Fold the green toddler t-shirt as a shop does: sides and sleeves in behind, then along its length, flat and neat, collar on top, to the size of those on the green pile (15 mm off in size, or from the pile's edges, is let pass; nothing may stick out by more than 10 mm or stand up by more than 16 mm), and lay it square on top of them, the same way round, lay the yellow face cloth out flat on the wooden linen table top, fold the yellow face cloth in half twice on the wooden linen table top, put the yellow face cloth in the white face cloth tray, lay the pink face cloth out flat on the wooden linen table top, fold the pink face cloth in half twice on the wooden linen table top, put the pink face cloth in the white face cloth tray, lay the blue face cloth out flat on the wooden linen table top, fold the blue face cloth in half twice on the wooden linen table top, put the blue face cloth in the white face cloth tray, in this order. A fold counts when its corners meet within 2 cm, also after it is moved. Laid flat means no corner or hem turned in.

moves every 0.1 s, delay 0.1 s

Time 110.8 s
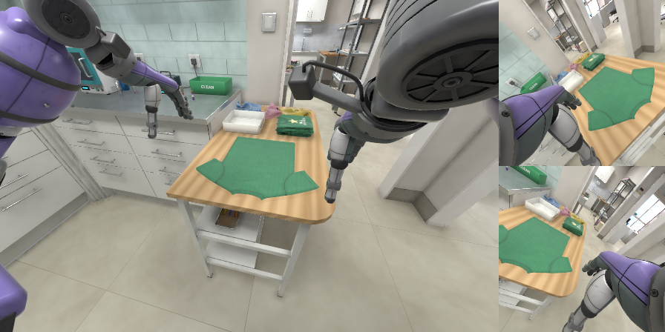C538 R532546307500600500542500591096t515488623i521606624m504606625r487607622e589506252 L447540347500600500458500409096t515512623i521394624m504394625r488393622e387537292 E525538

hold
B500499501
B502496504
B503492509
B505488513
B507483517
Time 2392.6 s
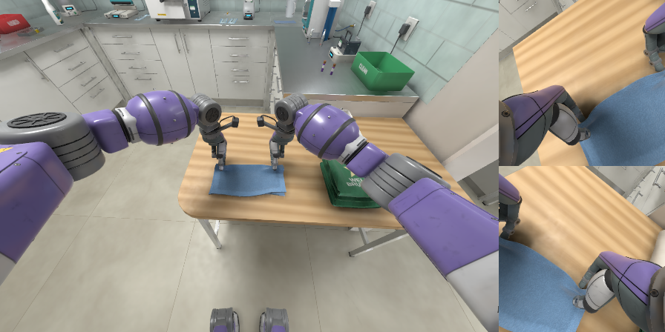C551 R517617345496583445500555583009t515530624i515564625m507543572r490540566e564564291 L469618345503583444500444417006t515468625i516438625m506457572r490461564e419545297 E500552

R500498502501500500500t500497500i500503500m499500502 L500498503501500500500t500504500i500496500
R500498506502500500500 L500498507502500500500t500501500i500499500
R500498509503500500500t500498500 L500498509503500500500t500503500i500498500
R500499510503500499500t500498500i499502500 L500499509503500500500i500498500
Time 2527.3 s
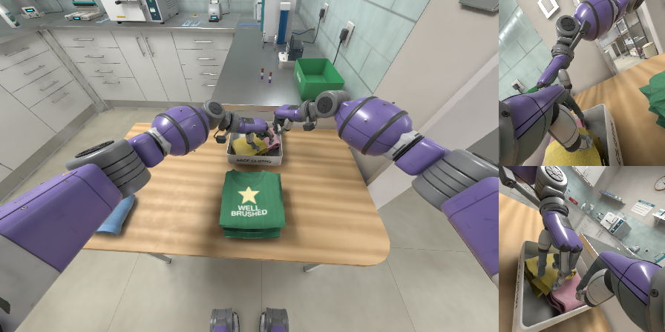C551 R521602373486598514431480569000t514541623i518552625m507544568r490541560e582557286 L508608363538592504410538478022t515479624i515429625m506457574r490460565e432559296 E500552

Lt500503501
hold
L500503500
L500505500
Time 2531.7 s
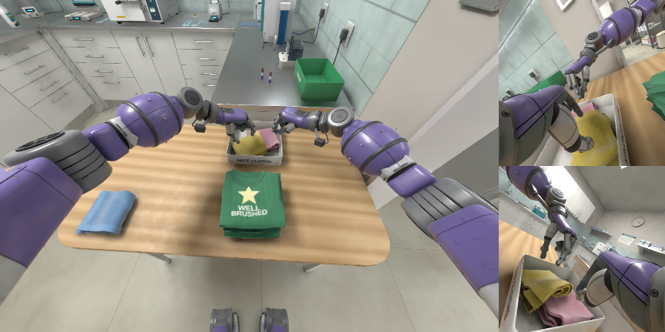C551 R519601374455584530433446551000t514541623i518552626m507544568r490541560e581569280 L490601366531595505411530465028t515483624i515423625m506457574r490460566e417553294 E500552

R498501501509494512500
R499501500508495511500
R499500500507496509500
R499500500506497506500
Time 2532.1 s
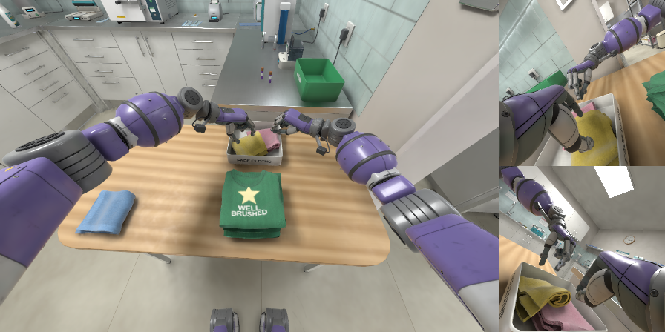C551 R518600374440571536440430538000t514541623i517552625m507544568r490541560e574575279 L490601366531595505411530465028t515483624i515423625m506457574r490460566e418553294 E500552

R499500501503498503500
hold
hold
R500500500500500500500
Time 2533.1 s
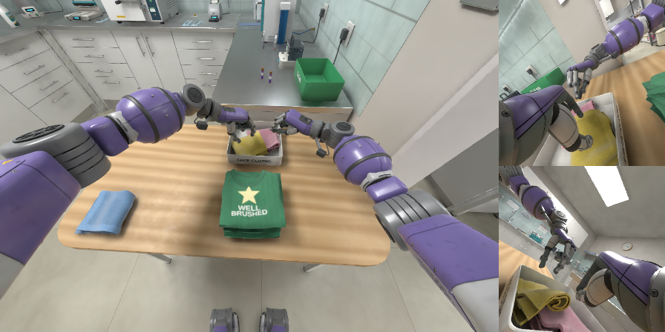C551 R518600375436567537442426534000t514541623i517552625m507544568r490541560e571576279 L490601366526597502410524463024t515480624i515425625m506457574r490460566e418550296 E500552

L502500500492497512500t500499500i500501500m500500501r500501500
L503501500491497513500t500496500i500506500m500500501r500501500
L503502499491497514500t500496500m500500501r500500501
L503503498492497515500t500494500i500506500r500499500
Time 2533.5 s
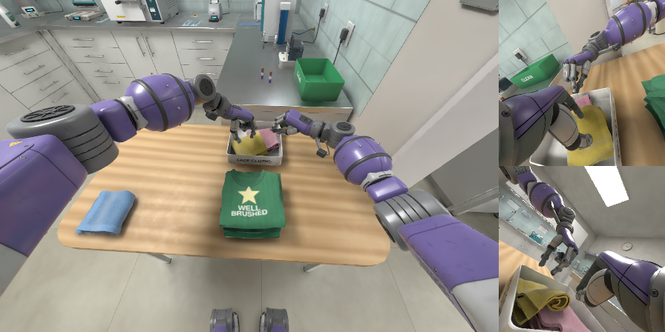C551 R518600375436567537442426534000t514541623i517552625m507544568r490541560e571576279 L491601365509599492410504457019t515477624i515429625m506457575r490461566e424544299 E500552

L503504498491496515500t500496500i500506500
L503504498491496516500t500494500i500506500
L503505498491497515500t499491500i500509500
L503506497492497514500t500496499i500503499m500500499
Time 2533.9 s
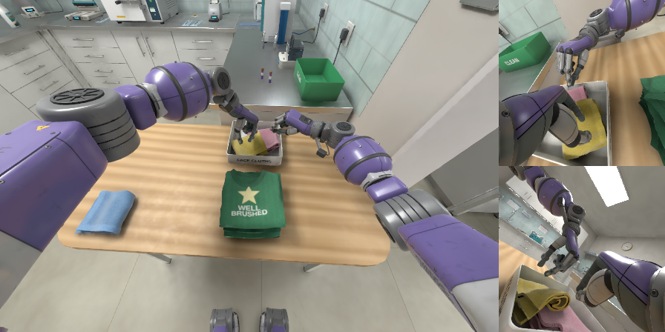C551 R518600375436567537442426534000t514541623i517552625m507544568r490541560e571576279 L491603364488597479414480454009t515470624i516436625m506457575r490460566e435539303 E500552

L502509497493497512500t500501500i500501500
L501512497495498509500t500497500i500504500
Ri500497499 L501520497t500498501i500502501
L501525497t500496500i500504500
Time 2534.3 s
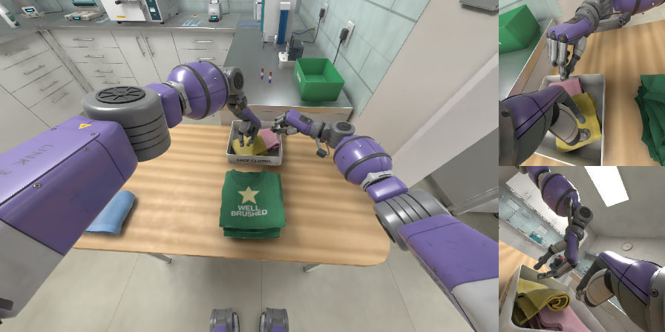C551 R518600375436567537442426534000t514541623i517552625m507544568r490541560e571576279 L491607362475592470419463454003t515466624i516441625m506457574r490460566e449539304 E500552

L500519498i500503499
Lt501491497i502509497m500500499r500500498
Lt500498500i500501500m500500501r500501500
Lt501494498i501505498m500500499r500500499
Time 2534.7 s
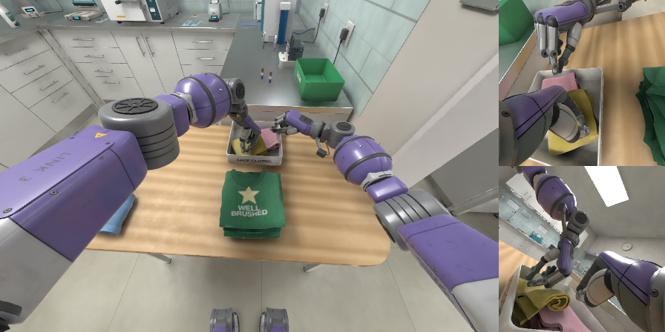C551 R518600375436567537442426534000t513541623i517552625m507544568r490541560e571576279 L491613362475592470419463454000t516460623i517447624m506457573r490460565e452543303 E500552

Lt501490497i502509497m500500497r500500497
L500502500t499502501i499497501m500500501r500500501
L500505500t500499500i499500500m500500501r500500501
L500507500t500503501i499497501m500500502r500500502
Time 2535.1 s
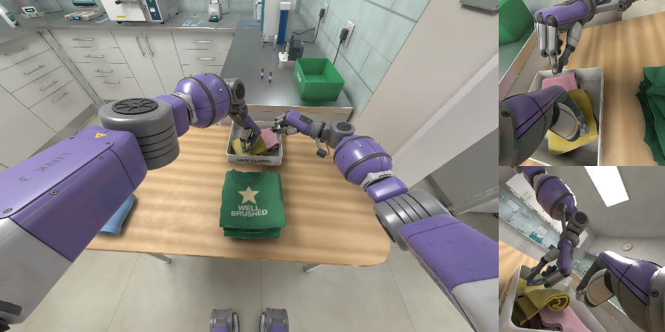C551 R518600375436567537442426534000t513541623i517552625m507544568r490541560e571576279 L491614362475592470419463454000t515460624i516446625m506457574r490460565e453543303 E500552

L500506500t500502501r500500501
L500506500
L500506500499500500500
L500506500
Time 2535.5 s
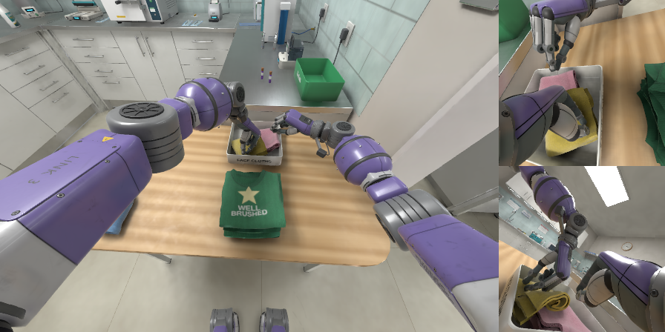C551 R518600375436567537442426534000t513541623i517552625m507544568r490541560e571576279 L491616362475592470419463454000t515462625i516445625m506457574r490460566e456545302 E500552

hold
hold
Li499499501
Ri500498499 Lm500499501
hold
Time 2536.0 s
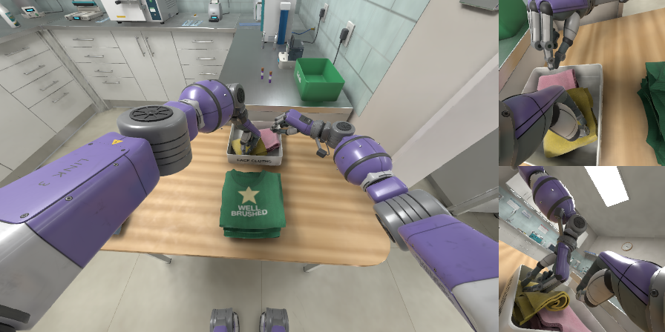C551 R518600375436567537442426534000t513541623i517552625m507544568r490541560e571576279 L491617362475592469419463454000t515462625i516445626m506457574r490460566e457545301 E500552

Ri501498499 Li500498500
hold
L500501500m499500500
Li499498500
L500502499
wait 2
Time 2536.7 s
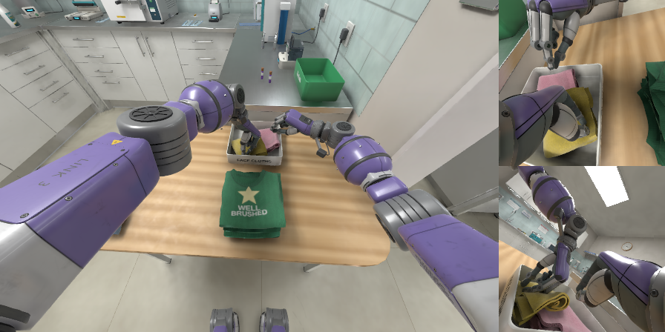C551 R518600375436567537442426534000t513541623i518552625m507544568r490541560e571576279 L491617362475592469419463454000t515463625i516445625m506456575r490460566e457546301 E500552

Li499498501
L499501500m501501499
L497501501
L496501501
L495501501
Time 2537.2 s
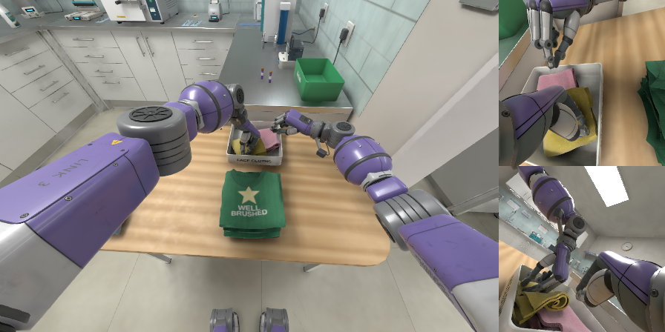C551 R518600375436567537442426534000t513541623i518552625m507544568r490541560e571576279 L490617362475592469419463454000t515462625i516444626m506457574r490460566e457546302 E500552

L495501501
L495501502
L495501502m500499501
L495501501
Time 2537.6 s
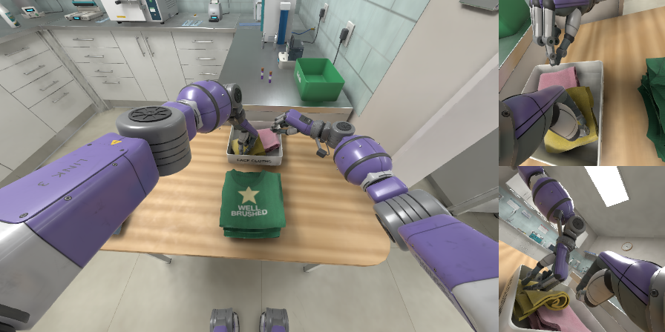C551 R518600375436567537442426534000t513541623i518552625m507544568r490541560e571576279 L489617362475592469419463454000t515462625i516444626m507457574r490460566e457546302 E500552

L495501501
L495501502
L496501502
R500500500 L496501501m499500500
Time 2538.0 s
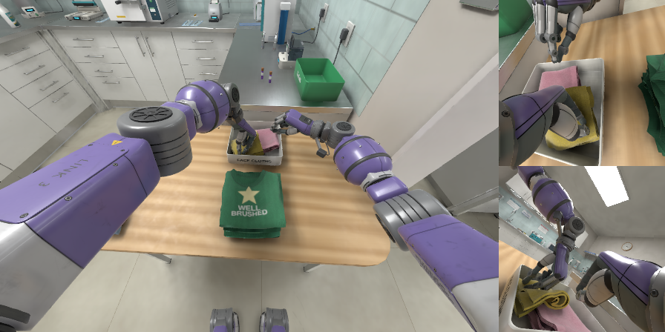C551 R518600375436567537442426534000t513541623i518552625m507544568r490541560e571576279 L487617363475592469419463454000t515462625i516444626m506456575r490460566e457546301 E500552

L496501501
L495501501
L496501501
L495501501i500498500m501500500
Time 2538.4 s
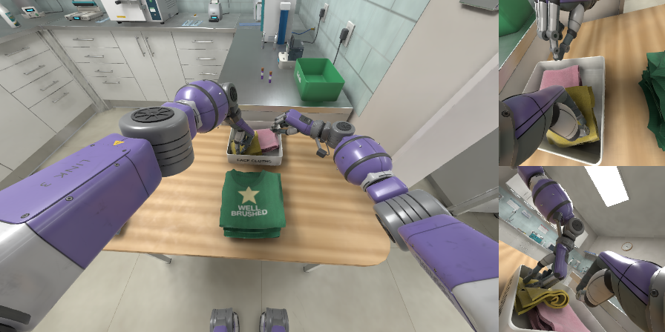C551 R518600375436567537442426534000t513541623i518552625m507544568r490541560e571576279 L485617363475592469419463454000t515462625i516444626m506456575r490460566e458546301 E500552

hold
L498501500
hold
Li499499500
hold
L500498500
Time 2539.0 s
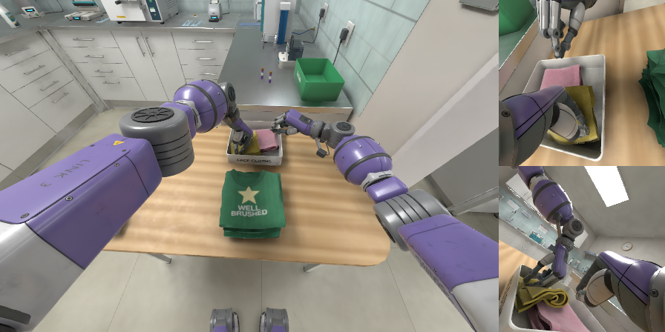C551 R518600375436567537442426534000t513541623i518552625m507544568r490541560e571576279 L484618364475592469419463454000t515462625i516444625m507456575r490460566e458546301 E500552

L500494501
L500490501
L500488500i500500501
L500487501502500499500t500503499i500498500
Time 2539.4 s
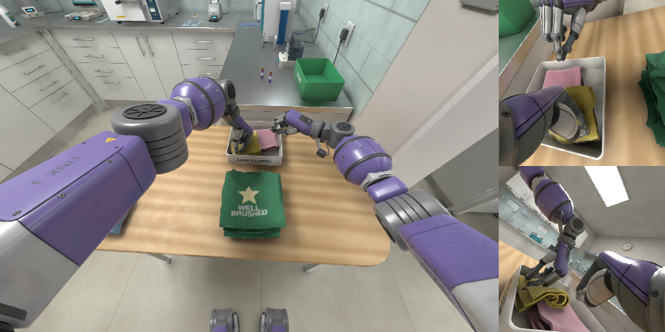C551 R518600375436567537442426534000t513541623i518552625m507544568r490541560e571576279 L484615364475592469419462454000t515462625i516443625m507456575r490460566e456545302 E500552

L500489500505501496500i500499500
L500490499508501493500t500504500i500497500
L500490499510501491500t500503500
L501490499510501490500t500505501i499495500
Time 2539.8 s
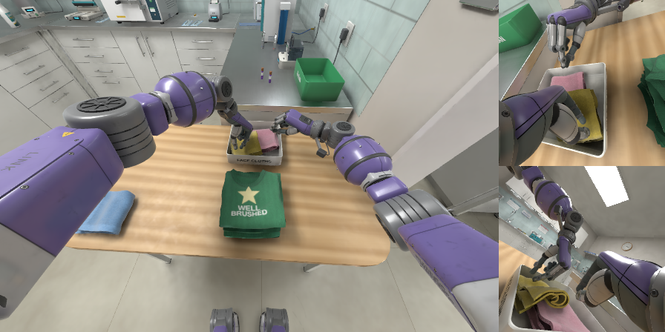C551 R518600375436567537442426534000t513541623i518552625m507544568r490541560e571576279 L484611364480595477417471452002t515466624i516441626m507456575r490460566e441542303 E500552

L502491499509501490500t500504500
Ri500497499 L501492499509501491500t500504500i499496500
L501491499509502491500t500504500i500496500
L501490499510502491500
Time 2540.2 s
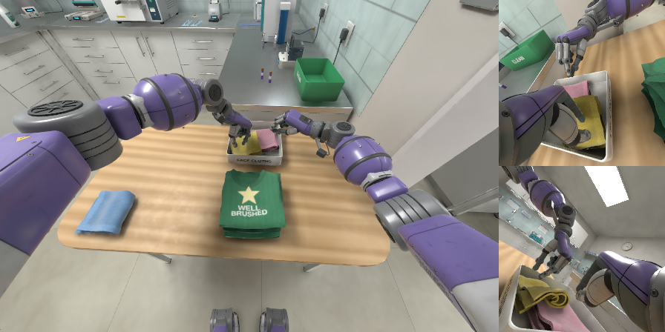C551 R518600375436567537442426534000t513541623i518552625m507544568r490541560e571576279 L485607364493599491414489451009t515470624i515436626m507456575r490460566e427542300 E500552

L501491499510501491500t500504500i500496500e477500492
L501492499509501491500
L500492500509501491500t500505500i500495500
L500494499507501493500
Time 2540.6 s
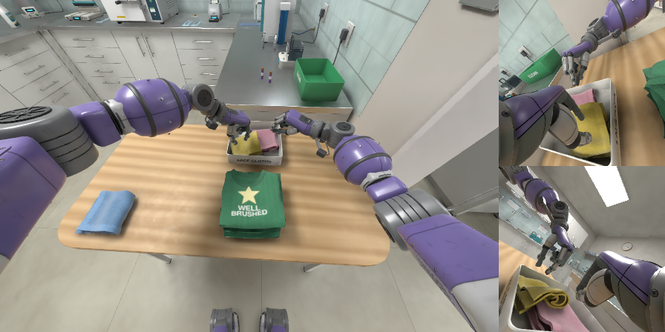C551 R518600375436567537442426534000t513541623i518552625m507544568r490541560e571576279 L486603365505600504412506452016t515475624i515432626m507456575r490460566e417543297 E500552

L500496500504501496500
L501499500
L500501500500500500500
L500500500
